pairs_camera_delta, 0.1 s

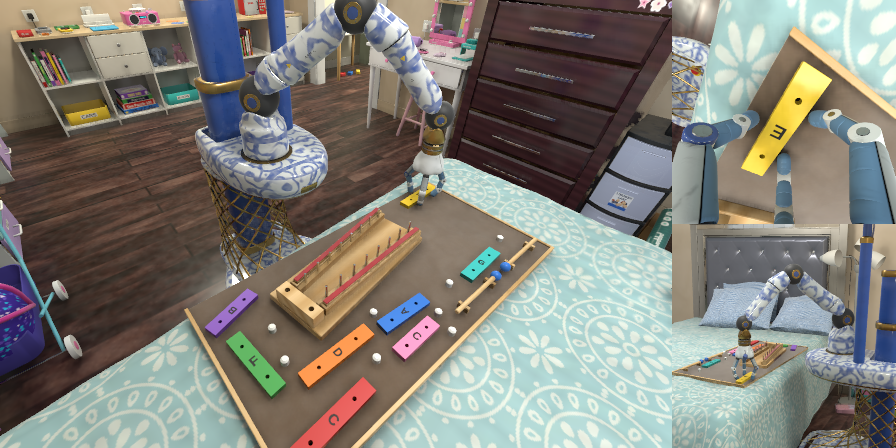R 268 -94 1009, -2 76 65, 68 48 -55, 64, tips 0 -40 147, 35 20 146, -34 20 147. Base. Camera 597, 1 -77 -64

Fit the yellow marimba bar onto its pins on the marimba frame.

position x=+0 y=+0 z=+0 grip=-24 thumb thumb_x=+0 thumb_y=+16 thumb_z=+0 index index_x=-10 index_y=-6 index_z=+0 middle middle_x=+10 middle_y=-6 middle_z=+0
